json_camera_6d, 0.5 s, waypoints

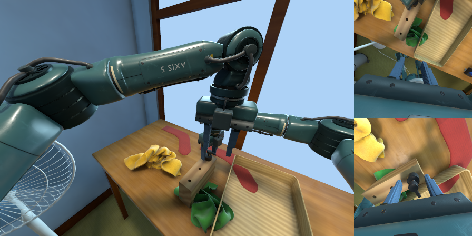R 148 168 550, 0 89 46, 84 -25 48, 59. L 101 73 295, 1 89 45, 91 18 -38, 44. Base. Camera 545, 0 -89 -46
{"right": {"position": [0.148, 0.168, 0.550], "rotation": [-0.542, -0.383, 0.748, 0.840, -0.251, 0.481], "gripper": 0.059}, "left": {"position": [0.101, 0.073, 0.295], "rotation": [0.421, -0.410, 0.809, 0.907, 0.183, -0.379], "gripper": 0.044}, "base": [0.000, 0.000, 0.000]}

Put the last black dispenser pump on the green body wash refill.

{"right": {"position": [0.148, 0.177, 0.554], "rotation": [-0.542, -0.385, 0.747, 0.840, -0.252, 0.480], "gripper": 0.019}, "left": {"position": [0.101, 0.073, 0.295], "rotation": [0.421, -0.410, 0.809, 0.907, 0.183, -0.379], "gripper": 0.044}, "base": [0.000, 0.000, 0.000]}
